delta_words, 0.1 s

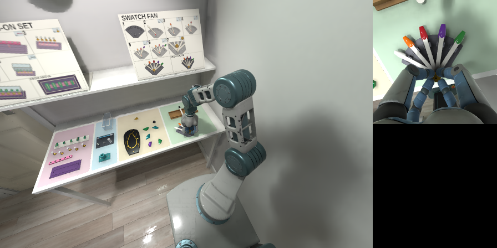R 21 684 509, -1 100 0, 77 1 -64, 18, tips 0 -14 155, 17 0 157, 0 23 159, -15 0 153. Base. Camera 727, 0 77 64, 100 0 0

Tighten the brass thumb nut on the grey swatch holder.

R right 1 close 15t500503499i491500495m500484493r501500500 B500500500
